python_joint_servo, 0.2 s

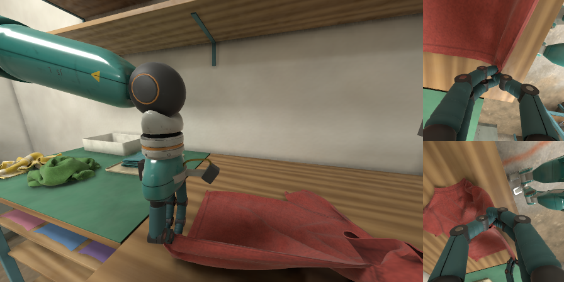R joints 89 62 -73 129 93 -85 -72, 334 -139 162, -1 0 -100, -93 37 1, 0, tips 0 -5 144, 12 -4 143, -12 4 146. L joints 83 60 -84 121 -98 75 -90, 368 157 71, 0 0 -100, -98 -18 0, 0, tips 0 6 143, 12 0 145, -12 3 143. Torso joints 482. Base. Head 18 14. Camera 197 28 287, 92 29 -25, 30 -95 0
right.servo_j([1.553, 1.082, -1.281, 2.253, 1.622, -1.483, -1.261])
right.gripper.move(0.000)
right.move_thumb(0.000, -0.005, 0.144)
right.move_index(0.012, -0.004, 0.143)
right.move_middle(-0.012, 0.004, 0.146)
left.servo_j([1.455, 1.042, -1.470, 2.104, -1.712, 1.311, -1.571])
left.gripper.move(0.000)
left.move_thumb(0.000, 0.006, 0.143)
left.move_index(0.012, 0.000, 0.145)
left.move_middle(-0.012, 0.003, 0.143)
torso.move(0.482)
base.move(0.000, 0.000, 0.000)
head.move(0.305, 0.247)

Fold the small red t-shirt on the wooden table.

right.servo_j([1.563, 1.082, -1.272, 2.232, 1.637, -1.492, -1.279])
right.move_thumb(0.000, 0.017, 0.130)
right.move_index(0.012, -0.016, 0.136)
right.move_middle(-0.012, -0.016, 0.135)
left.servo_j([1.459, 1.042, -1.467, 2.095, -1.707, 1.313, -1.585])
left.move_thumb(0.000, -0.015, 0.130)
left.move_index(0.012, 0.017, 0.135)
left.move_middle(-0.012, 0.016, 0.135)
